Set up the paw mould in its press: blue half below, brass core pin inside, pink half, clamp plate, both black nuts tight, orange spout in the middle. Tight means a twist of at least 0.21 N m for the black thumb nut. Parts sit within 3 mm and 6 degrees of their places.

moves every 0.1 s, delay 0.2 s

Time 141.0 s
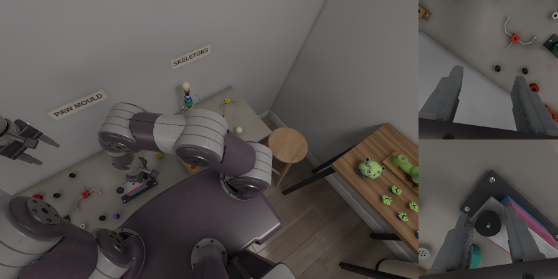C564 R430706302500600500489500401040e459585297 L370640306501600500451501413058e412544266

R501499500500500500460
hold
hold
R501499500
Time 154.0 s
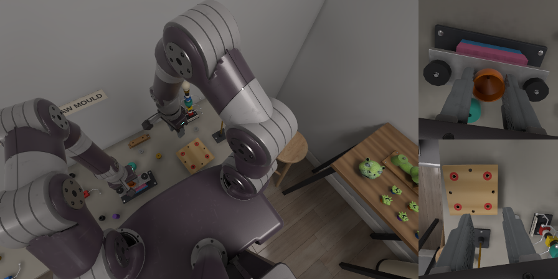C564 R471660335500600500425500566035e499544309 L417703296500600500416500446035e418576294

L501500499500500500515
hold
hold
hold
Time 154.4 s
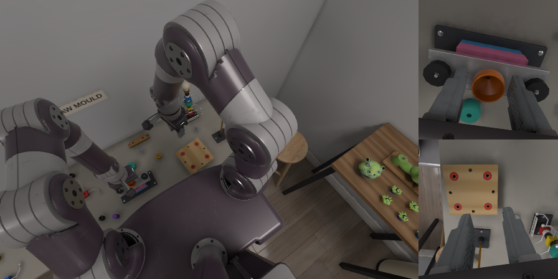C564 R471660335500600500425500566035e499544309 L418704295500600500416500446050e418576294

L501497499500500500504
L501493499
L500485500500500500511
L500475500
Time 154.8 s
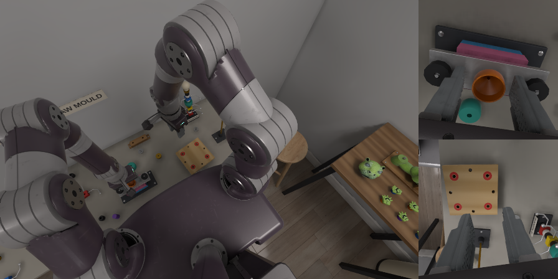C564 R471660335500600500425500566035e499544309 L418702295500600500416500446054e418575293

L501469499500500500511
Re500501500 L501468499e505469490
Re500502500 L501473499500500500504e503475493
L501482500
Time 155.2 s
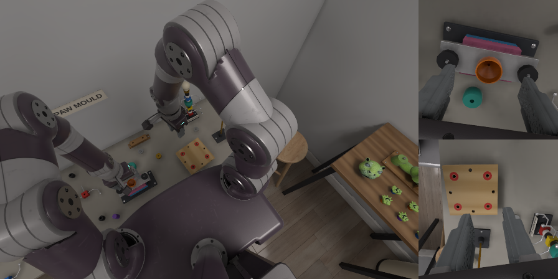C564 R471660335500600500425500566035e499545309 L418691296500600500416500446076e420564289

L501490500
hold
L500498499
hold
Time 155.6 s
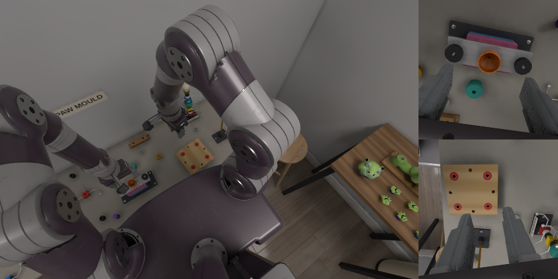C564 R471661335500600500425500566035e499546309 L418686296500600500416500446080e421560287

hold
hold
hold
hold
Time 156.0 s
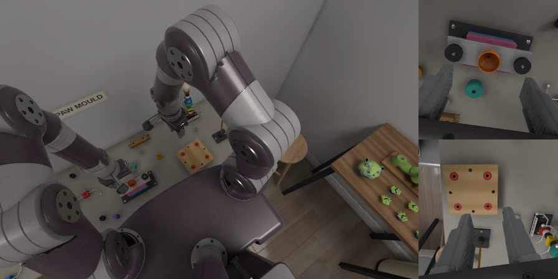C564 R471661335500600500425500566035e499546309 L418686296500600500416500446080e421560286

L500499499
hold
hold
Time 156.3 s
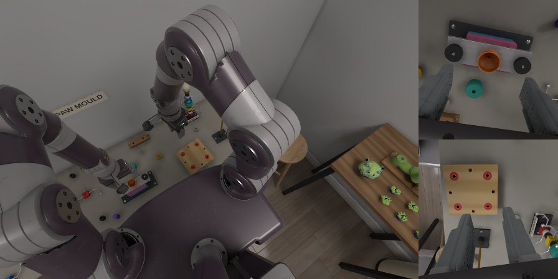C564 R471661335500600500425500566035e499546308 L418686295500600500416500446080e421560286

hold
hold
hold
hold
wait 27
done
